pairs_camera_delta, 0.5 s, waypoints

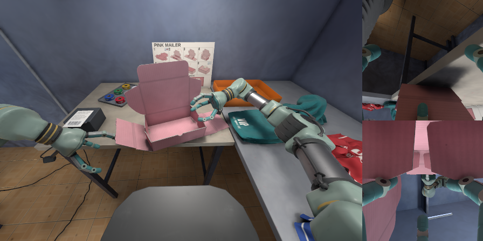R 68 -45 562, -89 45 -5, 17 22 -96, 77, tips 0 -47 147, 36 25 146, -42 24 147. L -301 119 467, 47 49 74, -79 -13 60, 124, tips 0 70 147, 60 -35 147, -61 -35 147. Base. Camera 1294, 0 -74 -67

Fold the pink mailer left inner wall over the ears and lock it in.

R: position x=-1 y=+9 z=+8 rotation rx=+0.3 ry=+1.6 rz=-0.4 grip=-32 thumb thumb_x=+0 thumb_y=+14 thumb_z=-2 index index_x=-12 index_y=-11 index_z=-2 middle middle_x=+16 middle_y=-9 middle_z=-3 | L: position x=+0 y=+0 z=+0 rotation rx=-0.1 ry=+0.0 rz=+0.0 grip=+1 thumb thumb_x=+0 thumb_y=+1 thumb_z=+0 index index_x=+0 index_y=+0 index_z=+0 middle middle_x=+0 middle_y=+0 middle_z=+0 | base forward=+0 left=+0 turn_left=+0.0
